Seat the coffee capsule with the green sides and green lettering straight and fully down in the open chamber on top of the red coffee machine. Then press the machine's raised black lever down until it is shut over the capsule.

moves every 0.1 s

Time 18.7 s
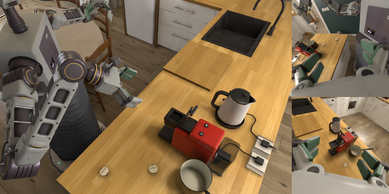C551 R495632364575564516513510401112e394664312 L439633497491553416401501512112e393675594

R519546493499515505500
R517546491499515505500
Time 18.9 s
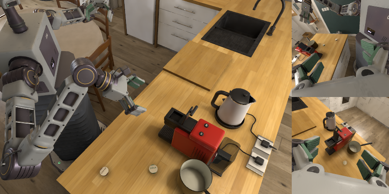C551 R499642362573568508501510401112e393666312 L439633497491553416401501512112e393675594

R515546490499515505500
R513546488498515505500
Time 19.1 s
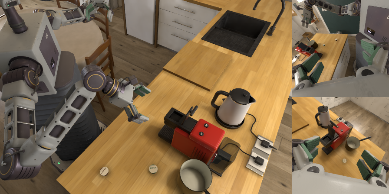C551 R503653359571571499489509401112e392666312 L439633497491553416401501512112e393675594

R512546487498515504463e496492497
R511547486499514504500
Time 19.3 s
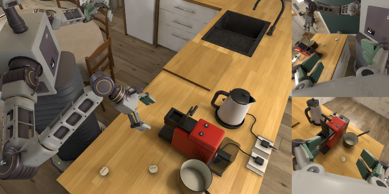C551 R506663356568573490478508403103e392666312 L439633497491553416401501512112e393675594

R509547485499514505500
R507547485499514505500
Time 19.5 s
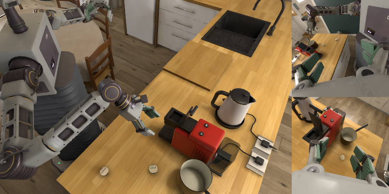C551 R508674353563575483468506406075e391664312 L439633497491553416401501512112e393675594

R506546484499513504500
R505547483499512504500
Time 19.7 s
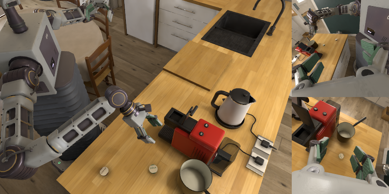C551 R510685350559577477459504409075e392663311 L439633497491553416401501512112e393675594

R504547483499512504500
R503547484500511503500
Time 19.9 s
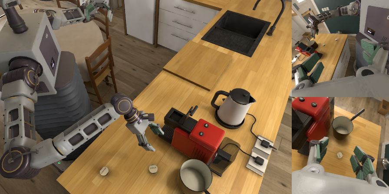C551 R511696346554579471451502413075e393666313 L439633497491553416401501512112e393675594

R502547484500510503500
R502548485499508503500
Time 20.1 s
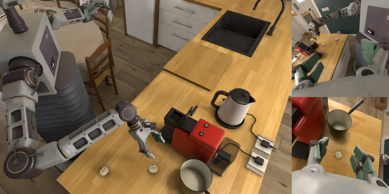C551 R512707342550580468445501417075e394671314 L439633496491553416401501512112e393675594

R502548487499507502500
R501547488
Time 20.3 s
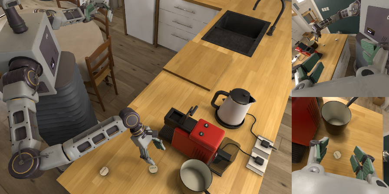C551 R513718340548581465441500419075e395675315 L439633496491553416401501512112e393675594

R501544489500502500500
R501535492
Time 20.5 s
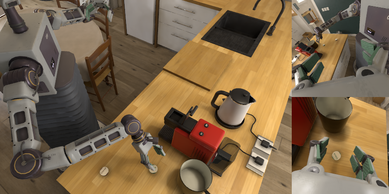C551 R514727337547581465440500420075e394678316 L439633497491553416401501512112e393675594

R500524496
R499512498
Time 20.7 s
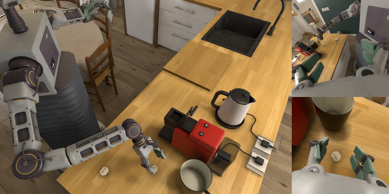C551 R514732337547581465440500420075e394680317 L439633496491553416401501512112e393675594

R498504500
hold
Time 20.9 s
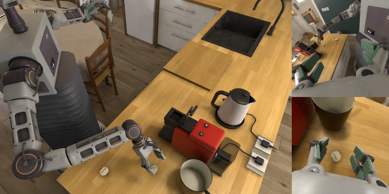C551 R514733336547581465440500420075e393681317 L439633496491553416401501512112e393675594

hold
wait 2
R499497500
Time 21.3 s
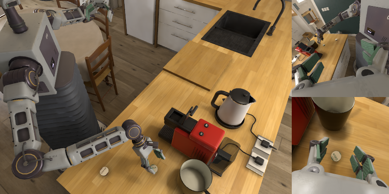C551 R514733336547581465440500420075e393681317 L439633496491553416401501512112e393675594

R498496500
R497496501
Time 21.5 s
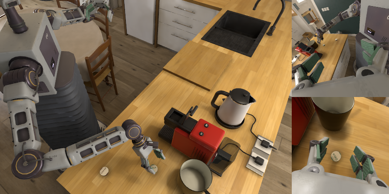C551 R514733336547581465440500420075e393681317 L439633496491553415401501512112e393675594

hold
hold
hold
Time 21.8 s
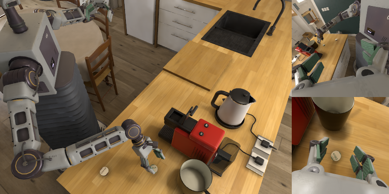C551 R514732337547581465440500420075e393680317 L439633496491553415401501512112e393675594

R499505501
R498514501
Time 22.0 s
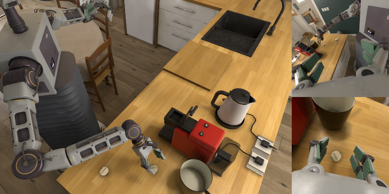C551 R514735337547581465440500420075e393681317 L439633497491553415401501512112e393675594

R498524501
R498530501
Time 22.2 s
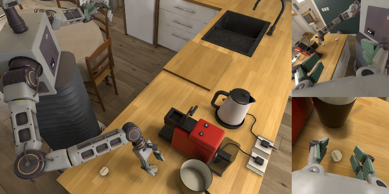C551 R514741337547581465440500420075e393683318 L439633497491553415401501512112e393675594

R498528502
R498522501
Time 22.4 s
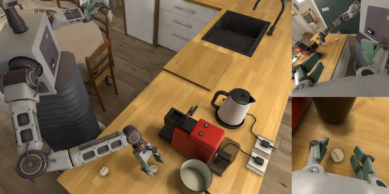C551 R513747337547581465440500420075e393686319 L439633496491553416401501512112e393675594

R499515501
R498511500
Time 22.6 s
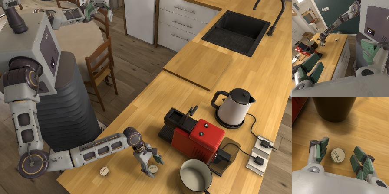C551 R514750337547581465440500420075e393688320 L439633496491553416401501512112e393675594

R498505501
hold
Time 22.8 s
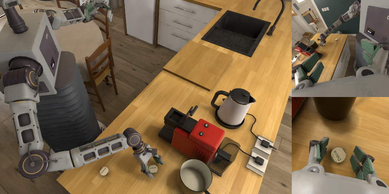C551 R513752337547581465440500420075e393689320 L439633496491553416401501512112e393675594

hold
R499498500500499500465
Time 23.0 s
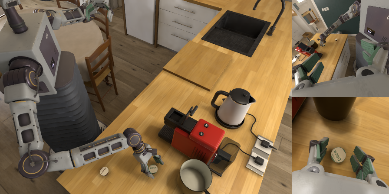C551 R513752337547581465440500420075e393689320 L439633497491553416401501512112e393675594

hold
hold
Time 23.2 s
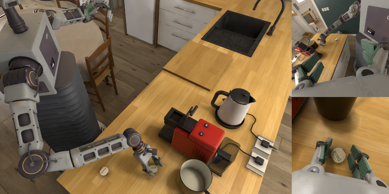C551 R514752337548581465441500419048e393688320 L439633497491553415401501512112e393675594

hold
hold
hold
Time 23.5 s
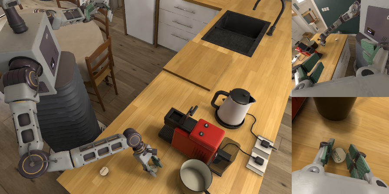C551 R513752337548581465441500419046e393688320 L439633497491553415401501512112e393675594

R498498501500500499493
R498498501500500499504
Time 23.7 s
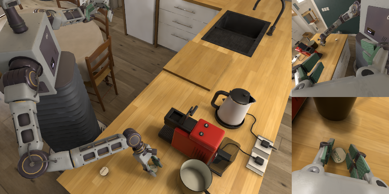C551 R513752337548581465441500419045e393688320 L439633497491553415401501512112e393675594

hold
hold
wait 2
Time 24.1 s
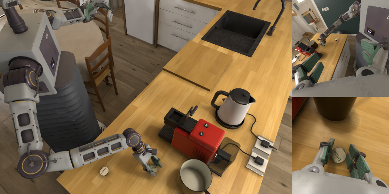C551 R513752337548580465441500419046e392688320 L439633497491553415401501512112e393675594

R496489503
R492479506
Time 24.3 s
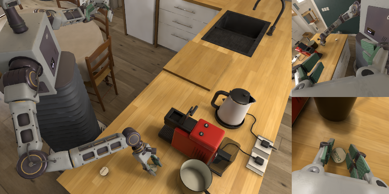C551 R513749338548580465441501419046e392688320 L439633496491553416401501512112e393675594

R488466510
R486457515e499487494
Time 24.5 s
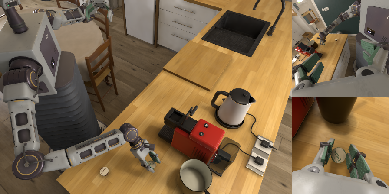C551 R510741340549580465441501419046e391684317 L439633496491553415401501512112e393675594

R484453520
R485452524499500501500
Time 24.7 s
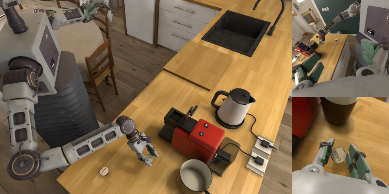C551 R507732345548580465441501419046e390680316 L438633496491553415401501512112e393675594

R488453528
R491454531
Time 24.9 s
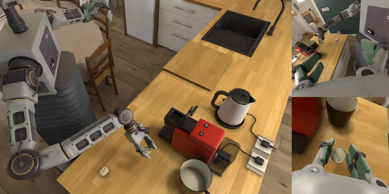C551 R505722351548580465441500419046e392678315 L438633497491553415401501512112e393675594

R494457534
R497459537
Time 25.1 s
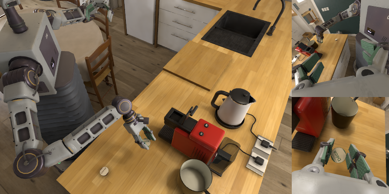C551 R504713359548580465441500419046e395680317 L439633497491553416401501512112e393675594

R501462538
R504465538
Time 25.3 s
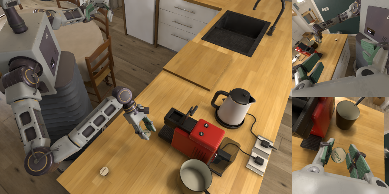C551 R505705367548580465441500419046e402684322 L439633497491553416401501512112e393675594

R509469539
R514472541
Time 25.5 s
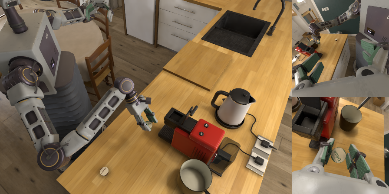C551 R507699375548581465441500419046e410688328 L439633497491553416401501512112e393675594

R521475541
R527479540500499500500
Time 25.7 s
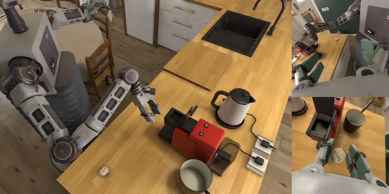C551 R511695382547581465441499419046e419690336 L439633497491553416401501512112e393675594

R532485535
R535491529
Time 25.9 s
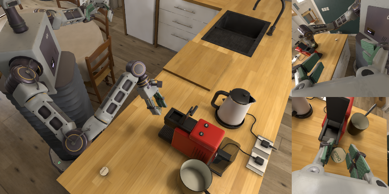C551 R519692390547581465441499419046e428689345 L439633497491553416401501512112e393675594

R531495520e524488523
R523498511e516483510
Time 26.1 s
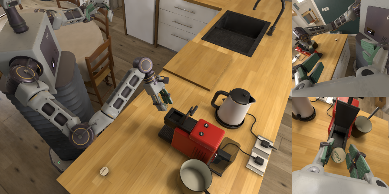C551 R528691396547581464441498419046e434687350 L439633497491553415401501512112e393675594

R513499504e509486502
R504500500e504491499
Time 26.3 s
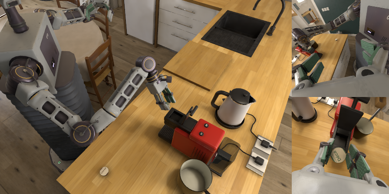C551 R530691397548580465442499419046e436683351 L439633497491553415401501512112e393675594

Re501495498
R499499499
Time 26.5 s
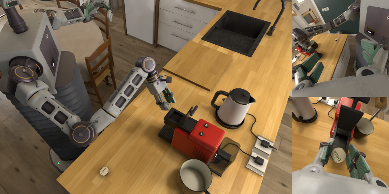C551 R530691396548580465442499419046e436682350 L438633497491553415401501512112e393675594

hold
R499499500
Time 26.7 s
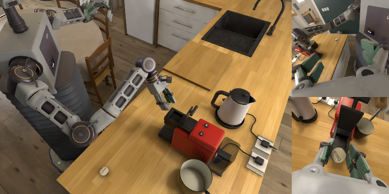C551 R530691397548581465442499419046e436682350 L438633497491553415401501512112e393675594

hold
hold
hold
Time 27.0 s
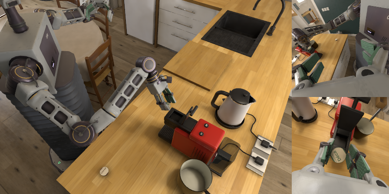C551 R530691397548581465442499419046e436682350 L439633497491553415401501512112e393675594

R498499498
hold
